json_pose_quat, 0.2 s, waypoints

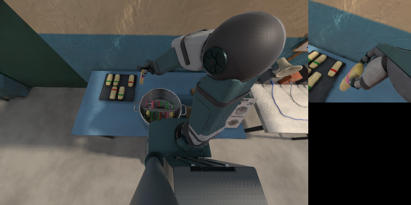R 478 248 331, 4 45 -89, 100 -7 1, 25, tips 15 19 124, 15 74 125, 6 45 65. Base. Head 0 66. Camera 0 173 890, 41 0 -91, 0 -100 0
{"arm": {"position": [0.478, 0.248, 0.331], "rotation": [0.157, -0.711, -0.663, -0.172], "gripper": 0.025, "thumb": [0.015, 0.019, 0.124], "index": [0.015, 0.074, 0.125], "middle": [0.006, 0.045, 0.065]}, "base": [0.000, 0.000, 0.000], "head": [0.004, 1.150]}

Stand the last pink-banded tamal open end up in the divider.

{"arm": {"position": [0.468, 0.228, 0.346], "rotation": [0.178, -0.740, -0.611, -0.219], "gripper": 0.010, "thumb": [0.015, 0.025, 0.123], "index": [0.016, 0.069, 0.125], "middle": [0.006, 0.044, 0.066]}}
